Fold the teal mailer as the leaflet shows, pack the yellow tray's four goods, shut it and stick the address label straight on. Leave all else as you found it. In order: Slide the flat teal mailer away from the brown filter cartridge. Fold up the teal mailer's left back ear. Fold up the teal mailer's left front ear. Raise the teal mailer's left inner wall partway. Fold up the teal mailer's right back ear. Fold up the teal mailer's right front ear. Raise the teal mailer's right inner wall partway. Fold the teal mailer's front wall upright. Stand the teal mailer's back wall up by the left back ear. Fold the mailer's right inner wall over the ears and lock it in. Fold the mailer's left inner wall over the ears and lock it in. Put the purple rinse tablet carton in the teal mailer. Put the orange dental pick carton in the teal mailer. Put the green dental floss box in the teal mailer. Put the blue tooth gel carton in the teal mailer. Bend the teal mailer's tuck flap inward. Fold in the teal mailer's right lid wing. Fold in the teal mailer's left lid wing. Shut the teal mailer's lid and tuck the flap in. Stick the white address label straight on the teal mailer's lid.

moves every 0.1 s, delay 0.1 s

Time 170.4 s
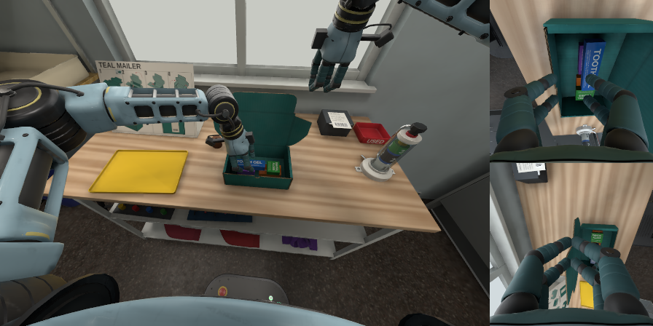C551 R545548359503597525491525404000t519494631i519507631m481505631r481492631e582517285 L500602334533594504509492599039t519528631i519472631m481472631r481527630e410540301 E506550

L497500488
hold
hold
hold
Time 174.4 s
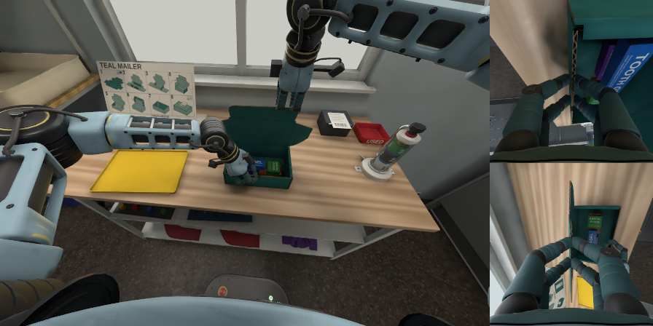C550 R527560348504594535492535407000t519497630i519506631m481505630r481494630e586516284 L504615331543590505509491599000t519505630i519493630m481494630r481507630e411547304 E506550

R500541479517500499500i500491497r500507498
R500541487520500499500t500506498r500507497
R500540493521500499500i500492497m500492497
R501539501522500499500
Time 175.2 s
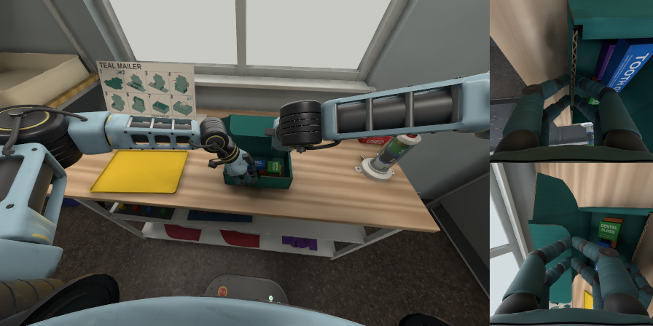C551 R527583345507571570494570429000t518496631i519507632m481505631r481494630e592519282 L504615330543590504509491599000t519505630i519493630m481494630r481507630e411547303 E506550

Rt500509496i500485493m500486493r500513494
Rt500510495i500484491m500485492r500514493
Rt500511494i500482490m500484491r500515492
R503500491498500500500t500507496i500486493m500488493r500511494
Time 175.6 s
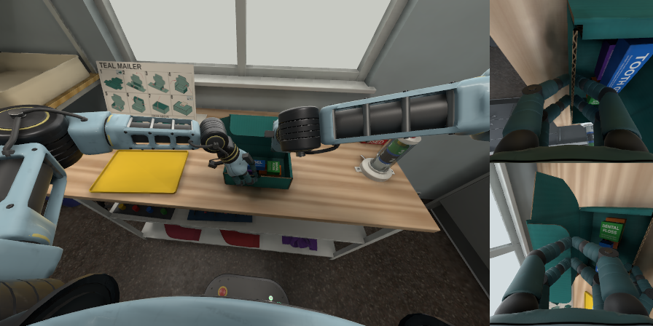C551 R526583345507571571494571430000t518496631i519506631m481505631r481494630e591519282 L504615330543590504509491599000t519505630i519493630m481494630r481507630e411547303 E506550

R507499477496500501500t500492500i500504498m500505499r500495499
R517499468493500501500t500476501i500523500m500524501r500477501
R530500470489500501500t500472501i500529500m500530501r500471501
R543503478485500502500t500476500
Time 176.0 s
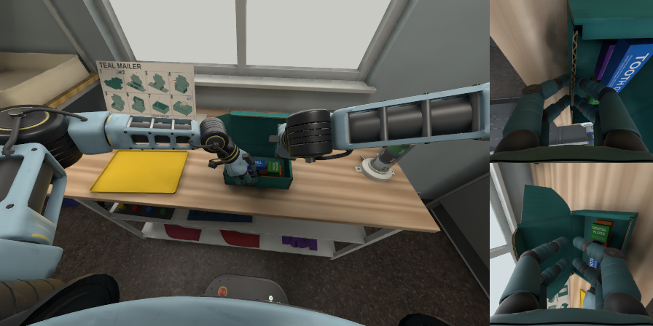C551 R531583336506575565493566425028t518477632i519521631m481521632r481479631e598519278 L504615330543590504509491599000t519505630i519493630m481494630r481507630e411547303 E506550

R553507487481500503500t500488499r500486500e543514465
R554509496480499505500m500506499r500495500 Le503497501
R547510504481498508500i500502500m500502499
R536510511483496512500
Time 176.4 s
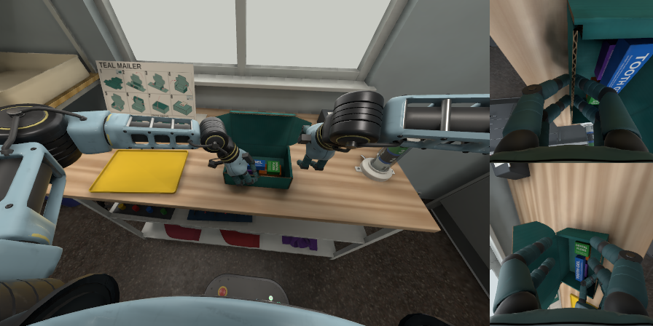C551 R549586334501588547491547412054t518465631i519535631m481535631r481465631e612525267 L504615330543590504509491599000t519505630i519493630m481494630r481507630e411546303 E506550

R528511516484496515500t500501500i500499500m500499500
R523511520485496516500
R521512521485496517500
R520512521486496517500
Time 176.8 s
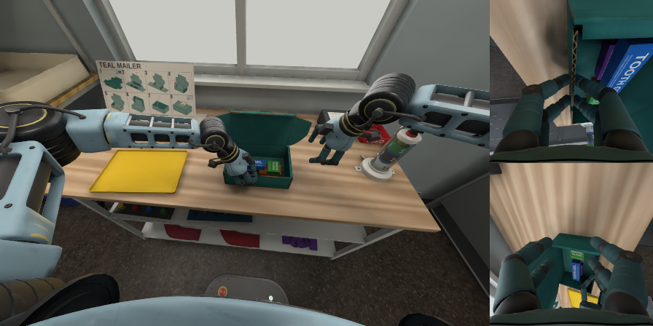C551 R557590339482594528489527404053t518466631i519535631m481534631r481465631e616532265 L504615330543590504509491599000t519505630i519493630m481494630r481507630e411545303 E506550

R520512521486496517500
R519511524488496516500
R516509529490496514500
R510506533493497510500
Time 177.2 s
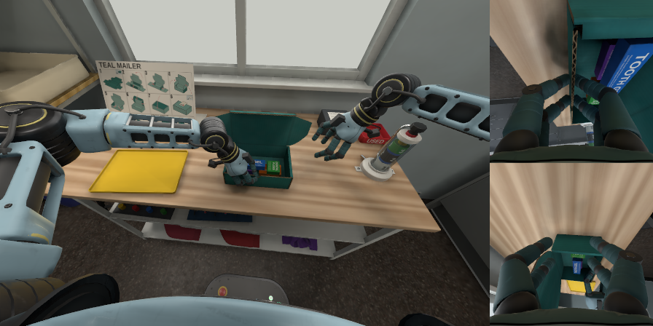C551 R563594348462592512490509401052t518466631i519534631m481534631r481465631e613537270 L504615330543590504509491599000t519505630i519493630m481494630r481507630e411545303 E506550

R500503534
R488501526
R476499513
R474500496503501499500e496493503
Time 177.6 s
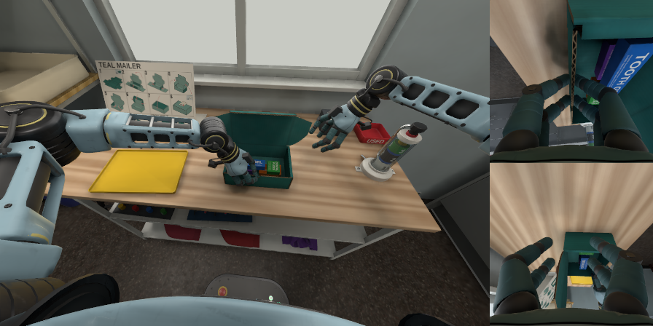C551 R561595357458590507492504400052t518466631i519534631m481534631r481465631e606539279 L504615330543590504509491599000t519505630i519493630m481494630r481507630e411545303 E506550

R481501481506501499500e512493486
R487503471509501499500
R487504467511500499500r500501500 Lt500478487i500532478r500468477
R481504470512500499500
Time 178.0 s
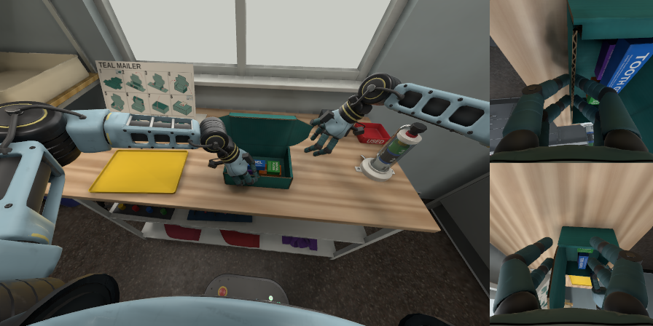C551 R555596350459590517491514401052t518466631i519534631m481534631r481463631e611537272 L504615330543590504509491599000t519505630i519493630m481494631r481507630e410545303 E506550

R474504475513499499500
R469503482513499499500r500504500
R466504489513499499500r500505499
R465503497512499499500r500505499
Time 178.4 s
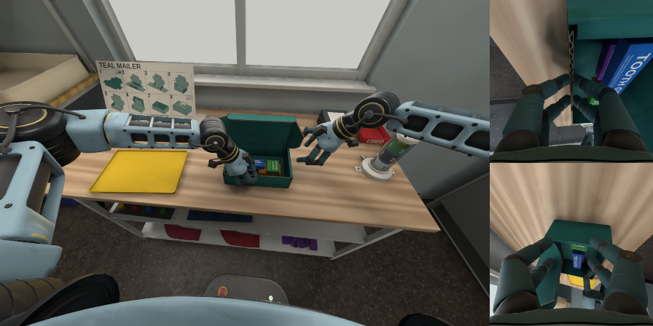C551 R546597343461587531491529405052t518466631i519534631m481534631r481464631e615537268 L504615330543590504509491599000t519505630i519493630m481494630r481507630e410545303 E506550

R466503504512499499500r500505499
R468503512512499499500e484491518
R472503519513499499500e482493520
R485501512508500499500
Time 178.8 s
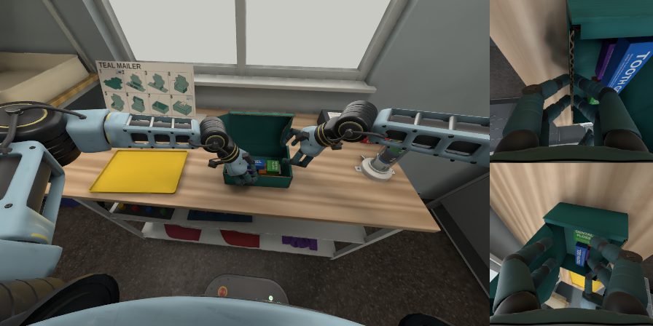C551 R535599347461582542492543410052t518466631i519534631m481534631r481469630e610534273 L504615330543590504509491599000t519505630i519493630m481494630r481507630e411545303 E506550

R504499495499500500500r500499501
R522497483490500501500r500498501
R534495481485500501500r500497501
R540495486484500502500r500496501
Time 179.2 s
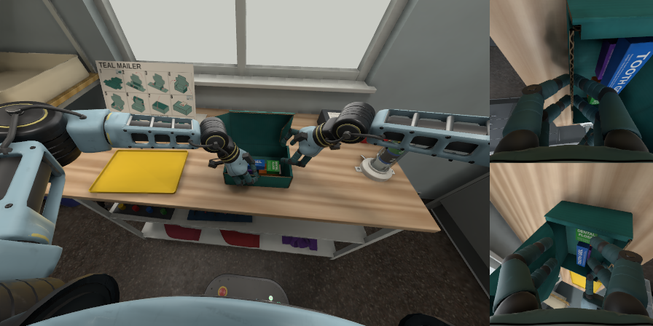C551 R539598344461584537492537408052t518466631i519534631m481534631r481469631e613535270 L504615330543590504509491599000t519505630i519493630m481494630r481507630e411545303 E506550

R541495491485499502500r500496501
R539496489487499502500
R536497480491500501500r500499500
R527498477495500500500
